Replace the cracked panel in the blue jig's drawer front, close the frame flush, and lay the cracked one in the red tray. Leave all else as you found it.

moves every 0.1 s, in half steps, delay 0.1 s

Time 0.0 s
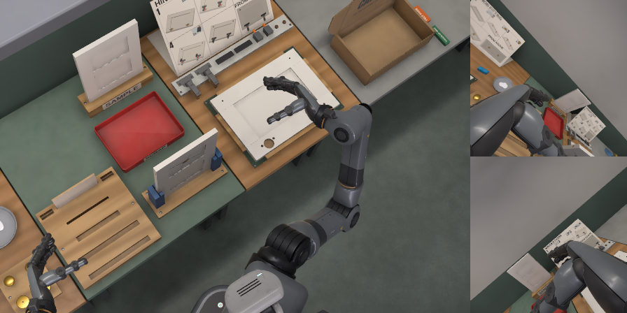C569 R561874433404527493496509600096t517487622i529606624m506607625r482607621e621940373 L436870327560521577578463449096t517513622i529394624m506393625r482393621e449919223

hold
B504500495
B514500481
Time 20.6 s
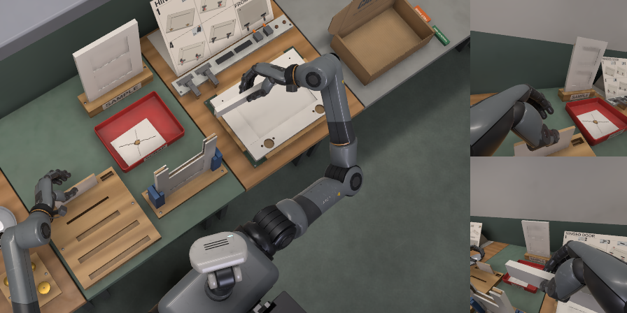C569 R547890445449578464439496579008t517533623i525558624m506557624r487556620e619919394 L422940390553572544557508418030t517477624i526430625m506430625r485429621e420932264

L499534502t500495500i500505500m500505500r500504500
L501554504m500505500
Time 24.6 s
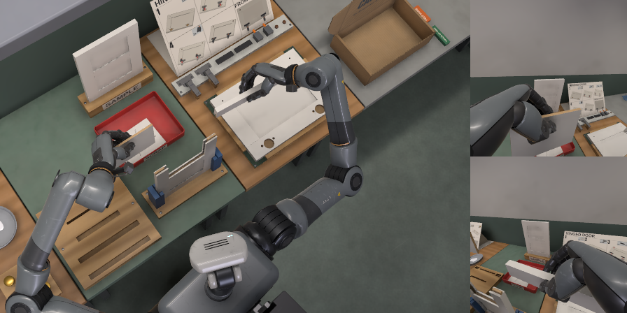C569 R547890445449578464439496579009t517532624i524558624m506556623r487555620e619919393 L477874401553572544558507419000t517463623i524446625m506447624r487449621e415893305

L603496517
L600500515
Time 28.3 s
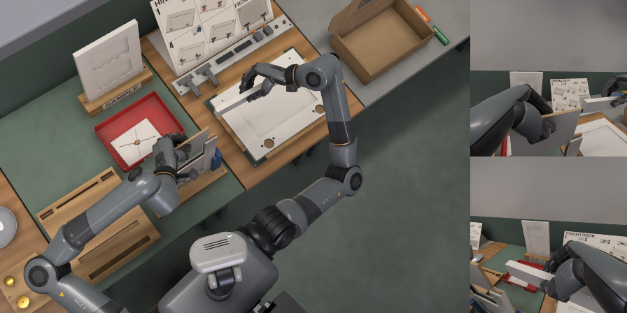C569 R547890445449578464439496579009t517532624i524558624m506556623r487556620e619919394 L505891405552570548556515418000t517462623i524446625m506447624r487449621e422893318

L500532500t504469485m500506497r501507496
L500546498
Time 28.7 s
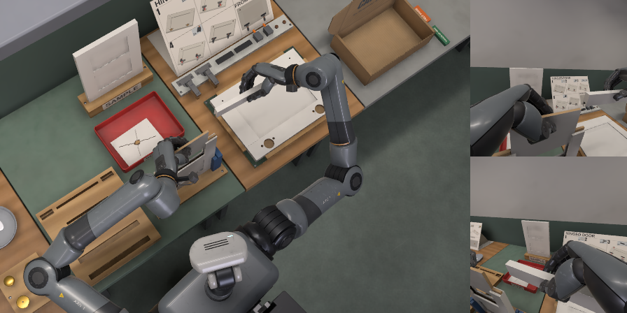C569 R547890445449578464439496579009t517532624i524558624m506556623r487556620e619919394 L505900405552570548556515418000t517463623i524446625m506447624r487450620e421898316

L500556498500500498500
L500546500
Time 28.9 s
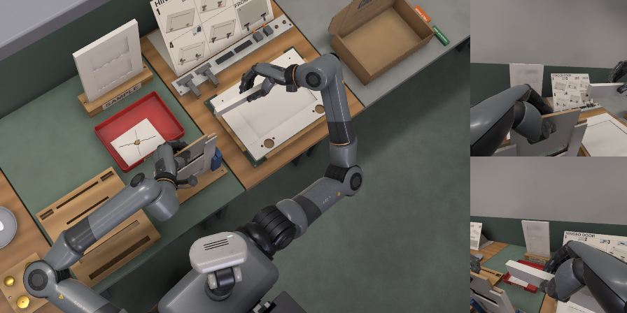C569 R547890445449578464439496579009t517532624i524558624m506556623r487556620e619919394 L505906405553570548556515418000t517463623i524446625m506447624r487450620e421901315

L500536500
L500526500
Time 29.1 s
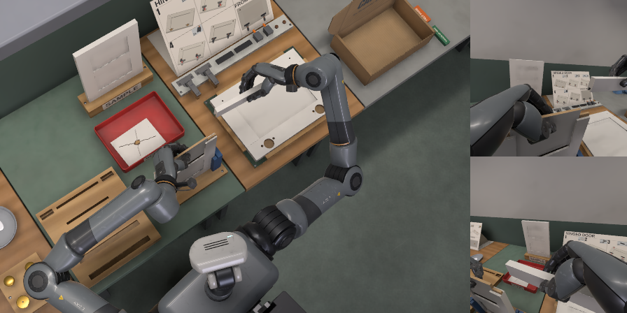C569 R547890445449578464439496579009t517532624i524558624m506556623r487556620e619919394 L505911405553570548556514418000t517463623i524446625m506447624r487450620e420903314

L500520498
L501510498
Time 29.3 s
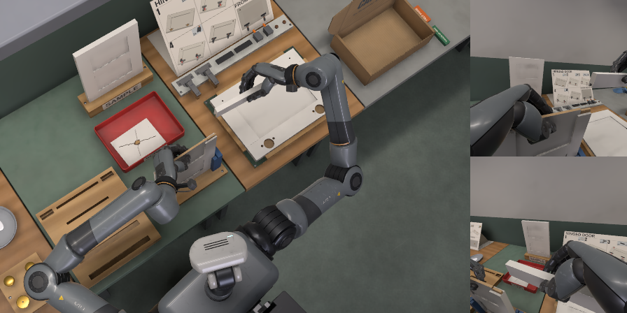C569 R547890445449578464439496579009t517532624i524558624m506556623r487556620e619919394 L505913405553570548556514418000t517463623i524446625m506447624r487450620e420904314

hold
hold
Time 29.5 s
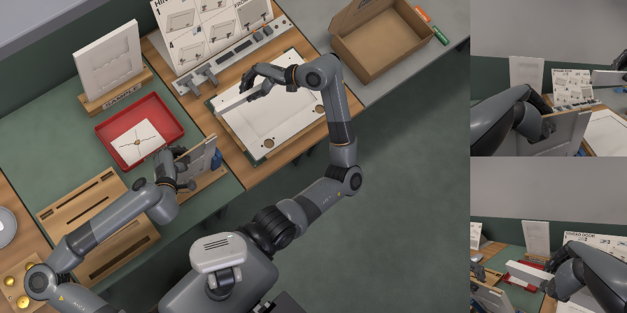C569 R547890445449578464439496579009t517532624i524558624m506556623r487556620e619919394 L505913405553570548556514418000t517463623i524446625m506447624r487450620e420904314

hold
Lt502483494i499512495m500503498r500503498
L500498500t501500500i500501500m500501500r500501500
Lt500501500i500499500m500499500r500499500
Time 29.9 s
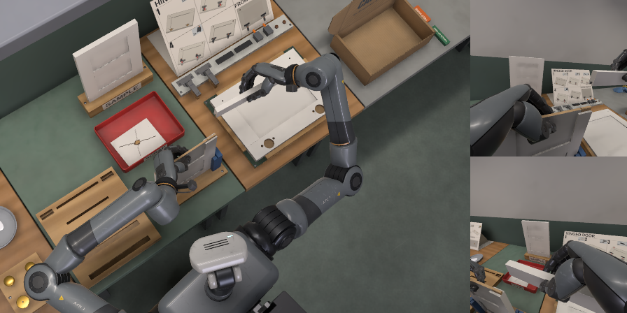C569 R547890445449578464439496579009t517532624i524558624m506556623r487556620e619919394 L505913405553570548556514418001t517464623i524445625m506447624r487449620e420904314

Lt500501500i500498500m500498500r500498500
Lt500501500i500498500m500497500r500497500
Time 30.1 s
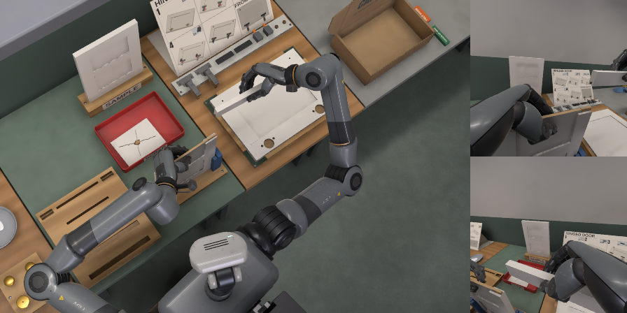C569 R547890445449578464439496579009t517532624i524558624m506556623r487556620e619919394 L505913405553570548556514418004t517465623i524444625m506445624r487448620e420904314

L498496499t500502500i500497500m500497500r500497500
L497484497t500508499i501490499m500490500r499492500
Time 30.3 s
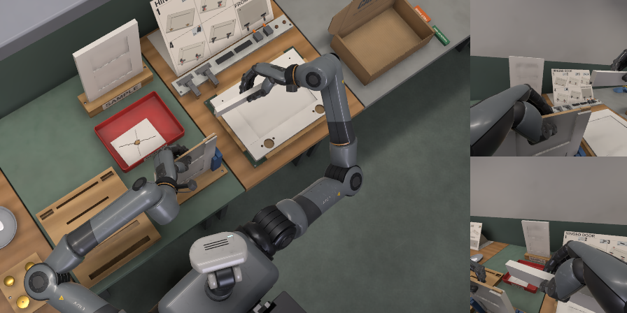C569 R547890445449578464439496579009t517532624i524558624m506556623r487556620e619919394 L505913405553570548556514418006t517466623i524443625m506444624r487446621e420904314

R497500497 L495470495t500513500i501486499m500487500r499487500e500490500
R489500488 L492450494t500512500i501487500m500486500r498483500e500482502
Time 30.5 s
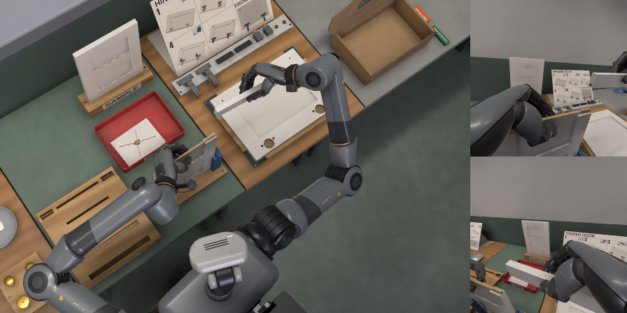C569 R547890444448578464439496579009t517532624i524558624m506556623r487556620e619919393 L505908404553570548556514418024t517474623i525433624m506434624r486438620e420903314

R476500475 L488434491e498474500
R455500457 L475426483t500503500m500495500
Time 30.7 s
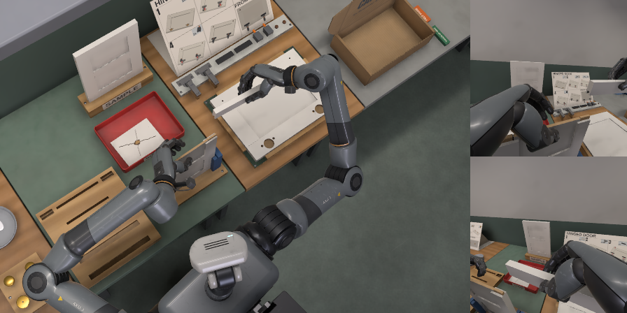C569 R544890442448578464439496579009t517532624i524558624m506556623r487556620e619920393 L504903403553570548556514418033t517478623i526429625m506429624r485430620e420900314

R439500442502500501500 L459428475
R431500432 L439450461
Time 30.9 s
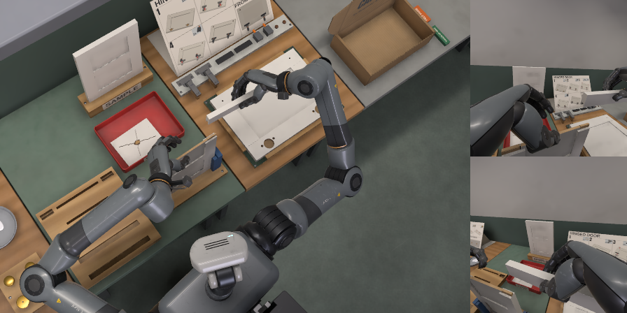C569 R536890435448578465439495579009t517532624i524558624m506556623r487556620e619921393 L498893400553570548556514418035t517479623i526428625m506428624r485428620e418897311

R426502429502498501500 L425472452
R423502426502498501500 L419484451
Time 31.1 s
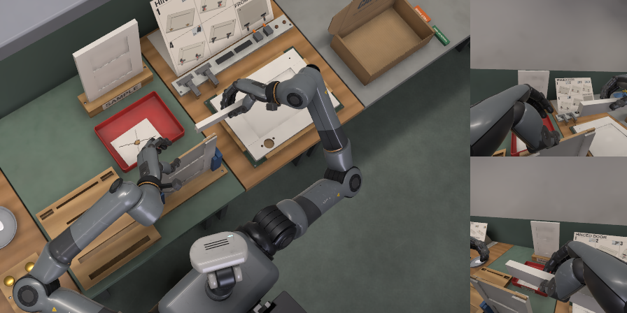C569 R528891427448578465438494578009t517532624i524558624m506556623r487556620e618921393 L489891394553570548556514418035t517479623i526428625m506427624r485428620e414897302

R425502425502498501500e499484506 L419488451
R425502427502498501500 L419490451e482522408
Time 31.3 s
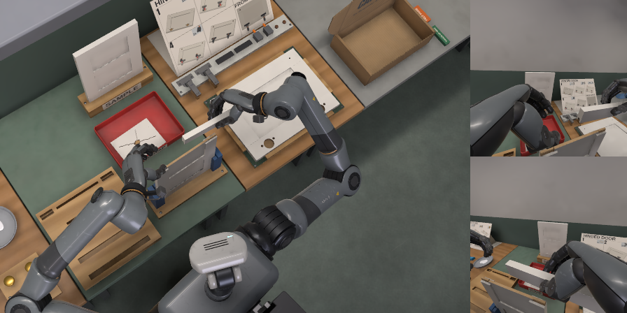C569 R521891421448578465438494578009t517532624i524558624m506556623r487556620e618920394 L482890390553570548556514418035t517479623i526428625m506427624r485428620e411899292

R428504429502500501500 L421488451
R436512439502500501500 L430490457
